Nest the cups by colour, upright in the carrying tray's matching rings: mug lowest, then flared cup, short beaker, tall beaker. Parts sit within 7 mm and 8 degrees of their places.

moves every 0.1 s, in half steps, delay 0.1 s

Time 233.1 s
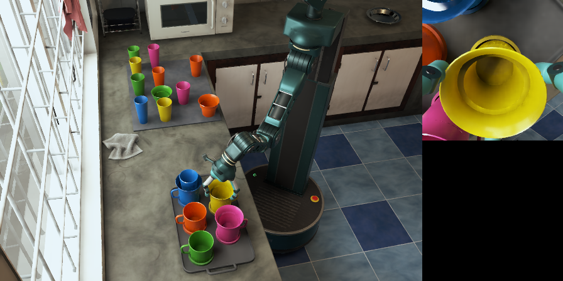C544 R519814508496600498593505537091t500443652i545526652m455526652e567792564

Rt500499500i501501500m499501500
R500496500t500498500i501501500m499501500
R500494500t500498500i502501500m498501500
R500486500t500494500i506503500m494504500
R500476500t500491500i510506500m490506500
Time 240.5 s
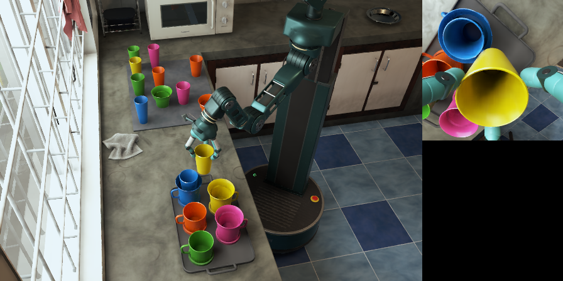C544 R506777518499600500591501542065t500459652i535520652m465520652e550770558

R571530438501482498500
R549532458499488497500
R529522475498492499500
R513512489
hold
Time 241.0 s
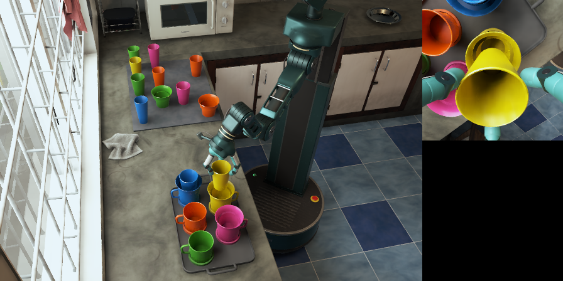C544 R518783508500600500586500552065t500459652i535520652m465520652e558774554

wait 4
R499498502
hold
hold
hold
R501520503
R503544504
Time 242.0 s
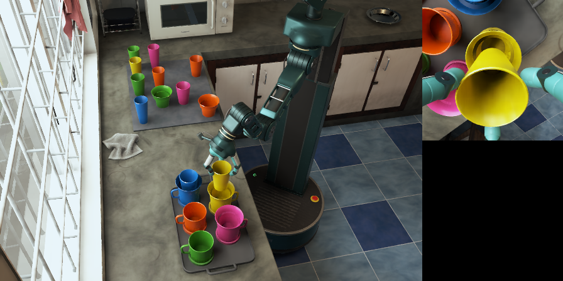C544 R518783508500600500586500551065t500459652i535520652m465520652e558774554

R503574504
R500590500
R500588500
R500572500
R502548501
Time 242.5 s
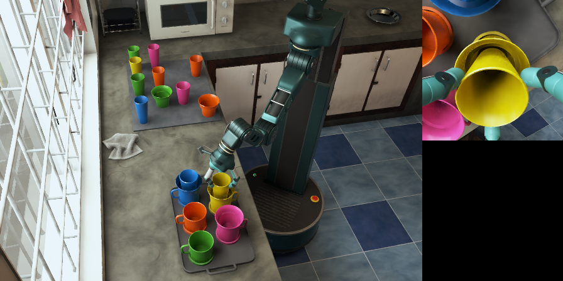C544 R518804509500600500586500552065t500459652i535520652m465520652e562786561

R502530501i490493497m510493497
R501512498i490493497m510493497
Ri490493497m510493497
R500502500i490493498m510493498
Ri490493498m510493498
Rt500506499i493495499m507494499
Rt500502500i497498500m503498500
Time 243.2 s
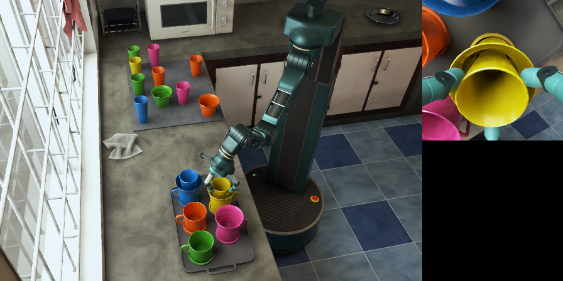C544 R518807509500600500586500551066t500458652i536521652m464521652e563788562

R500500500t500499500i501500500m499500500
R500498500t500499500
R500496500t500498500i502501500m498501500
R500488500t500498500i502501500m498501500
R500478500t500494500i505503500m495503500
R499462502i505503500m495503500
R494454508t500498500i502501500m498501500
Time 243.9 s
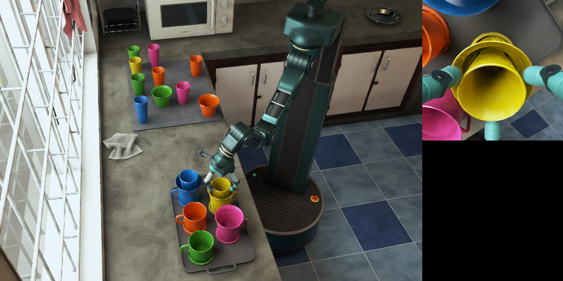C544 R518803509500600500586500552077t500453652i540523652m460523652e562786561

R479464523498506499500t500496500i504502500m496502500
R463484544500514500500
R443496574500524500500
R429500596501530498500m498501500
R425500612501534498500
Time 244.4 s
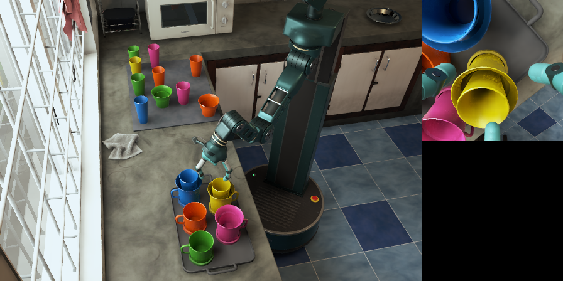C544 R507798523500600499592500538085t500449652i544525652m456525652e555786566

R427502620500534500500
R432502624502536501500
R435500626502536501500
R440500629502536501500
R446500632500536500500
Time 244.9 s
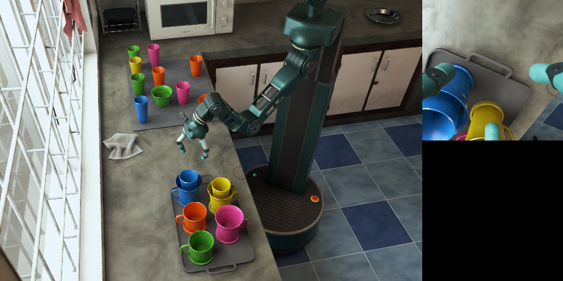C544 R490799555500600499600500507086t500449652i544525652m455526652e545789581

R450500632501538498500
R452500633501538498500
R456500633502538501500
R460500635502538501500
R465500638502538501500
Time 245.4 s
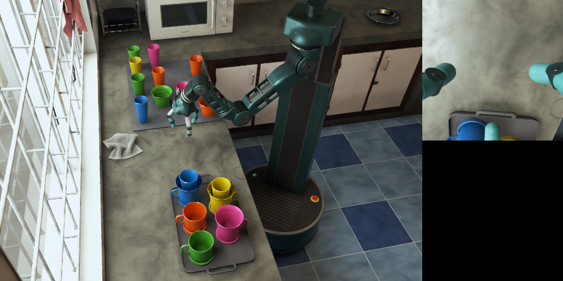C544 R478799589500600499596499474086t500449652i544525652m455526652e537790598

R467500639502538501500
R470502638502538501500
R474506638501538498500
R478508640500536500500
R482512640502536501500
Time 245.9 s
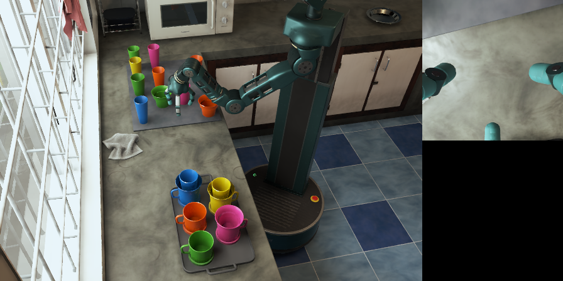C544 R470800625501600499582499443086t500449652i544525652m455526652e532787617

R488514641502536501500
R493514641502536501500
R498514640502536501500
R503514635502534501500
R510512618502528501500
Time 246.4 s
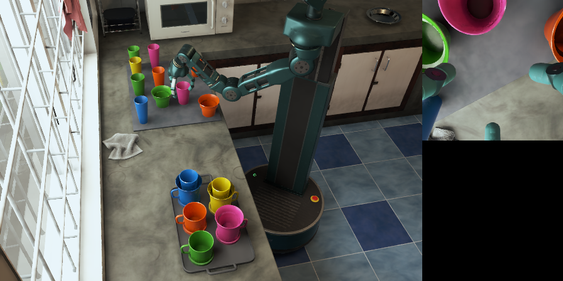C544 R469803658501600499562499422086t500449652i544525652m455526652e531785632

R511510599502524501500
R510506566502516501500
R505502541502510501500
R502502517
hold
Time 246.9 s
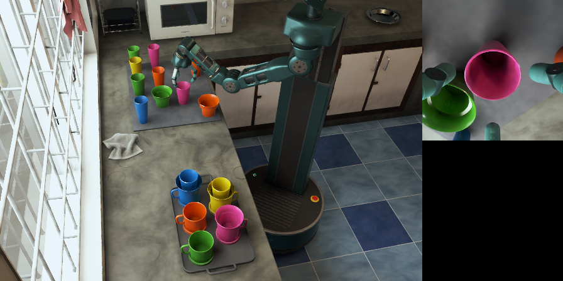C544 R471805678500600500549500413086t500449652i544525652m455526652e532782643

hold
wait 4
R503500499
hold
hold
hold
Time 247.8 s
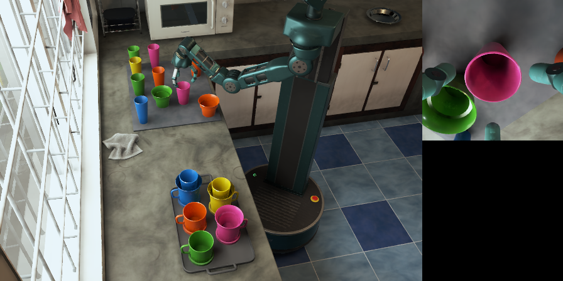C544 R471805677500600500549500413086t500449652i544525652m455526652e533782643

R502514501500502500500
R504528502
R504542502
R502542501t500503500i497499500m502499500
R501534498t500508500i493496500m507496500
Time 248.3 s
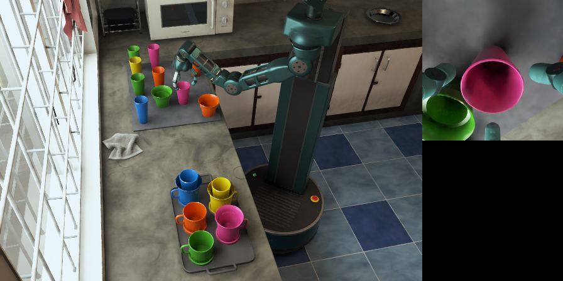C544 R472813678500600500548500412085t500449652i544525652m456526652e535786642

R500522500t500512500i489494500m510494500
Rt500512500i490494500m510494500
Rt500503500i498499500m503498500
Rt500503499i496498499m504497499
Rt500506498i491495498m509495498
Rt500509498i488493497m512493497
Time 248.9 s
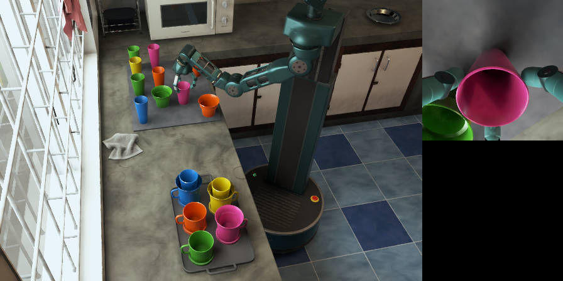C544 R472815678500600500548500412066t500459652i535520652m464521652e536787642

R501500498
R501498498
R500490500
R500476500
R499454497
R496432491498498499500
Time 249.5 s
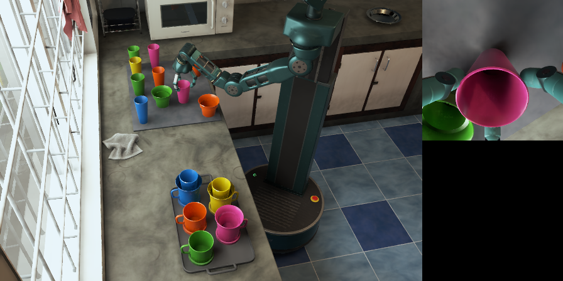C544 R472811677500600500548500412065t500459652i535520652m464521652e534785642

R486406470500494500500
R479390446500488500500
R472388420500482500500
R468396403500478500500
R467414387500474500500
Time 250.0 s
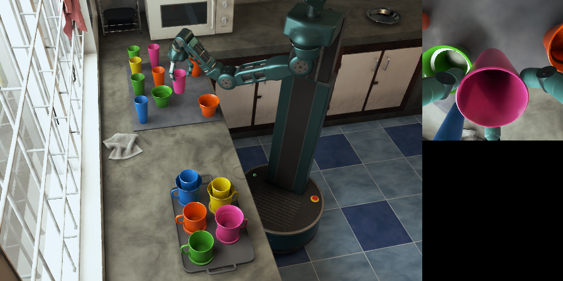C544 R466785662500600500558500419065t500459652i535520652m464521652e524771637

R469434375500472500500
R475462364498470499500
R478484359498468499500
R483498357500468500500
R490500357500468500500
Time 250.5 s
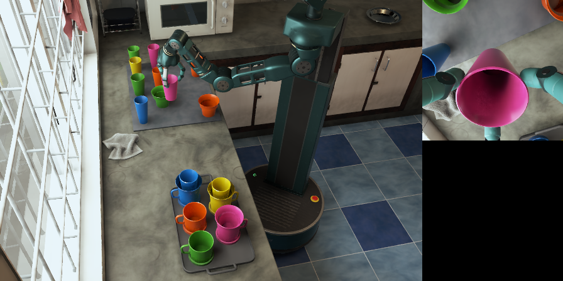C544 R460776632500600500576500435065t500459652i535520652m464521652e520764622

R497500356499470502500
R504498357497470501500
R511500356497468501500
R516500359500468500500
R521500359500470500500
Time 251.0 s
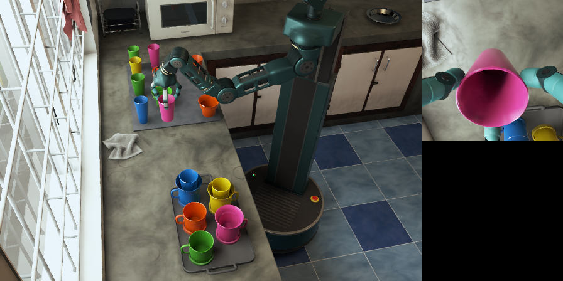C544 R461776591500600500592500462065t500459652i535520652m464521652e523764597

R525498359500470500500
R534498359497470501500
R539498362497470501500
R545498365499470502500
R549498365500470500500
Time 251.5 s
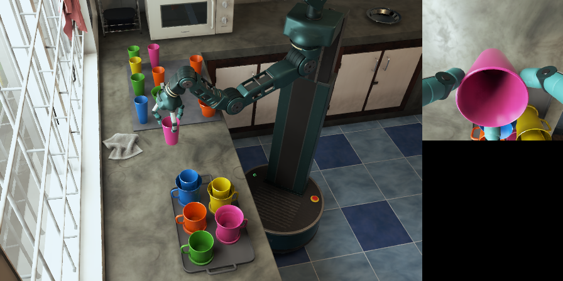C544 R469775555500600500599500488065t500459652i535520652m464521652e530762578

R555500366498470499500
R561498369498470499500
R565498374499470502500
R570498377499472502500
R576498379498472499500
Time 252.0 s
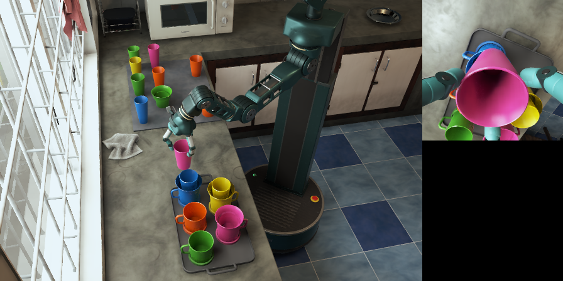C544 R485775521500600500599500514065t500459652i535520652m464521652e541757561

R581498382498472499500
R586500385498472499500
R590500390499472502500
R595504394499472502500
R597510402497474501500
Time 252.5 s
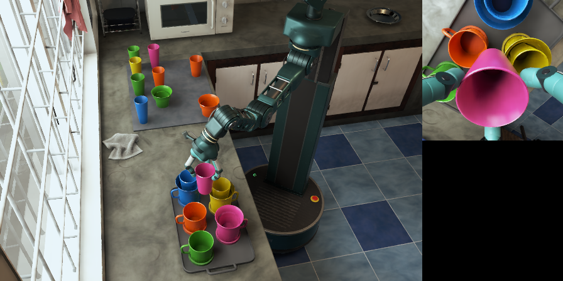C544 R508775492500600500592501538065t500459652i535520652m464521652e555751547

R590520416498478499500
R573528435498482499500
R550526457498486499500
R532520474500492500500
R513508489500496500500
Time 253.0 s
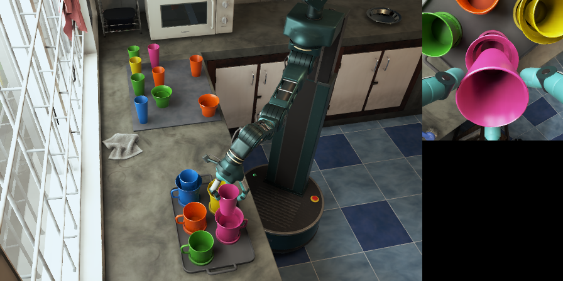C544 R525781477500600499586501552065t500459652i535520652m464521652e565749542

R504502497
hold
hold
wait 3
R497498501i490493497m510493497
Ri490493497m510493497
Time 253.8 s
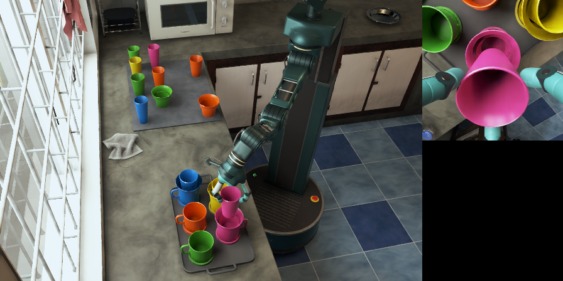C544 R525782476500600499585501552065t500459652i535520652m464521652e566749542

Ri490493497m510493497
Ri490493498m510493498
R502502501i490493498m510493498
R503514499i491493498m510493498
R504530500502500501500i490493497m510493497
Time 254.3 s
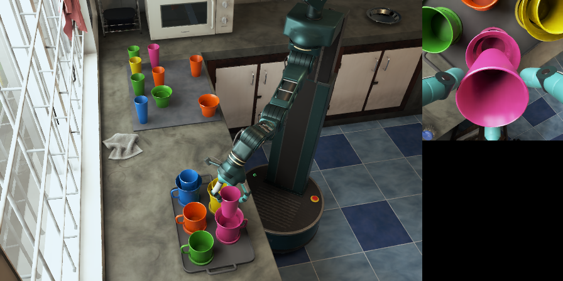C544 R525782476500600499585501552065t500459652i535520652m464521652e566750542

R503556499i490493497m510493497
R503576499i490493497m510493497
R500584500i491493498m510493498
R500576500i491493498m510493498
R500560500i491493498m510493498
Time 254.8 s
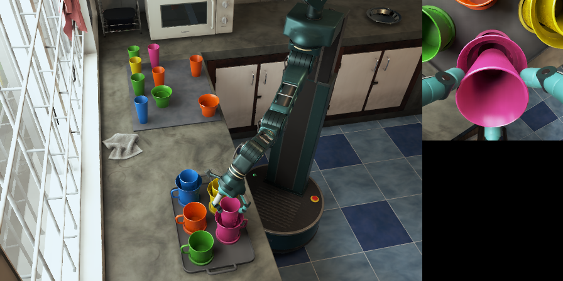C544 R525800476500600500585500552065t500459652i535520652m464521652e567760544

R500548500i490493497m510493497
R500530500i490492497m510493497
R500520500i490492497m510492497
R500508500499500502500i491493498m510493498
Ri491492497m510493498
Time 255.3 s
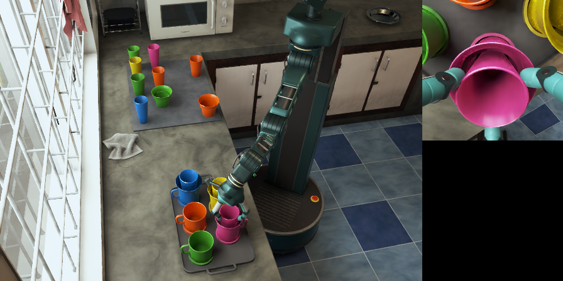C544 R525807476499600499585501552065t500459652i535520652m464521652e567764545

Ri491493498m510492498
Ri491493498m510492498
Rt500506498i493494498m507494498
Rt500502500i498498500m502498500
R500500500t500499500i501500500m499500500
Rt500499500i501501500m499501500
R500496500t500498500i502501500m498501500
R500488500t500498500i502501500m498501500
R500476500t500494500i505503500m495503500
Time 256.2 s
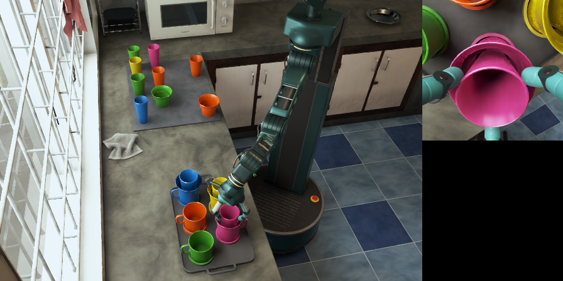C544 R526807476499600500585501552070t500457652i537521652m462522652e568764545

R496460503t500494500i505503500
R493452510500502500500t500498500i502501500m499501500
R477464526500506500500t500495500i505503500m496503500
R460484549500508500500t500490500i509505500m491505500
R440498579501512498500t500485500i514508500m487508500
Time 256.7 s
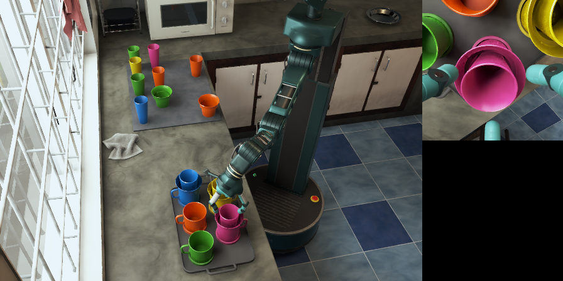C544 R521798482499600499587501549086t500448653i544525652m456526652e565764546

R426500601500516500500t500484500i515509500m485508500
R423500615500520500500t500489500
R426500622502520501500
R429500625502520501500
R433500625502520501500
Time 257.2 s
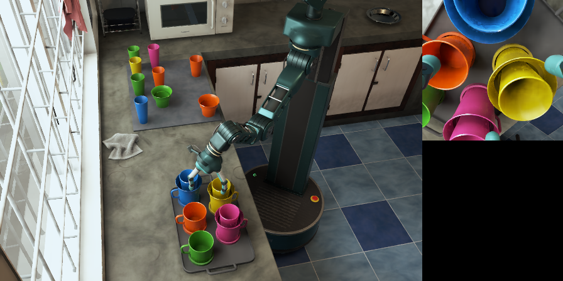C544 R502798511498600499594502535119t500432653i559534652m441534652e554778560

R439500628501522498500
R440500629501522498500
R443500633502524501500
R445500634502524501500
R447500633502524501500
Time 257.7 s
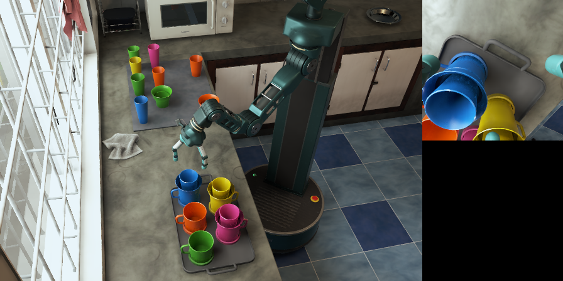C544 R487798544498600499599502515119t500432653i559534652m441534652e545785576

R446500632502524501500
R446500632502524501500
R446500632500524500500
R446498632500524500500
R446500632502526501500
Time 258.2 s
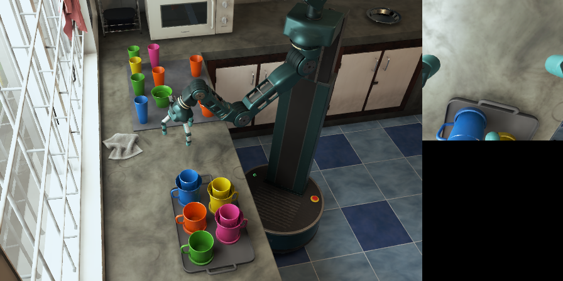C544 R473798579498600500600502493119t500432653i559534652m441534652e536787594

R444498631502524501500
R446500632502524501500
R446498632502524501500
R447498633502524501500
R449498634501522503500
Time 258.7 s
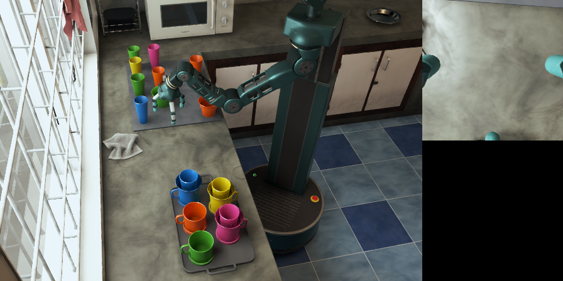C544 R459798613498600501596502472119t500432653i559534652m441534652e528782612

R454500634501522503500
R457506636501520503500
R461512638502520501500
R466526636502520501500
R471538632501520503500
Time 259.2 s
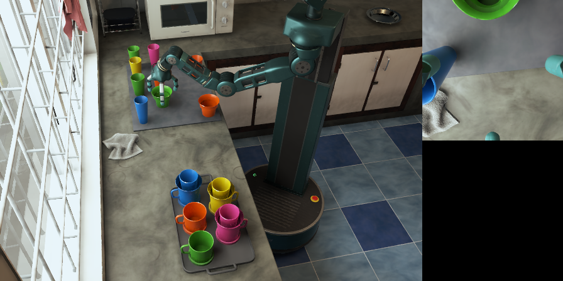C544 R448801648498600502589502455119t500432653i559534652m441534652e524772630

R478544618501516503500
R484540598501514503500
R491530568502510501500
R496518541502506501500
R496508516
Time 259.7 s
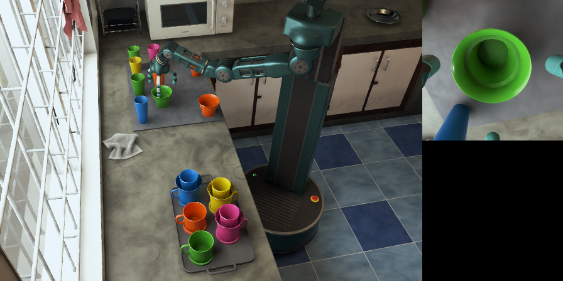C544 R445809671498600502583503445119t500432653i559534652m441534652e523764641

hold
R500500500
hold
R500502500
R502516501
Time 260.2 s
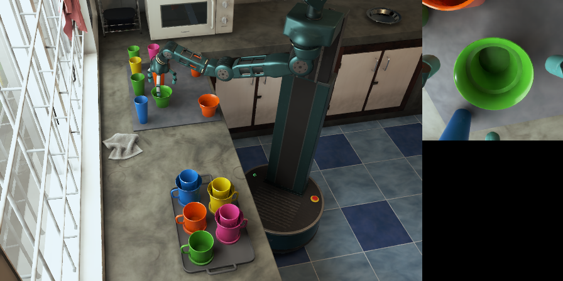C544 R445810671497600502583503445119t500432653i559534652m441534652e523764642

R501532503499500502500
R501546503
R502548501t500504500i497498500m503498500
R500536500t500510500i492496500m508496500
R500524500t500513500i489494500m511494500
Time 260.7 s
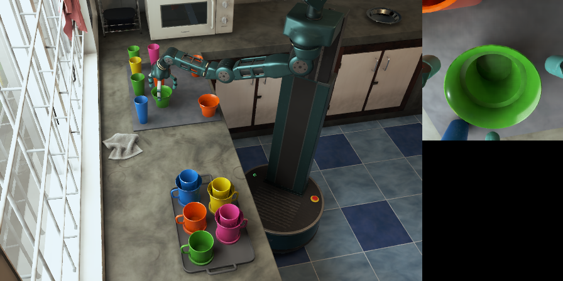C544 R445819672497600502583504445116t500434653i558533652m442533652e524767642

Rt500509500i489494500m511494500
Rt500505500i489494500m511494500
Rt500503500i495497500m505497500
Rt500495500i497498500m503498500
Rt500499500i493496500m507496500
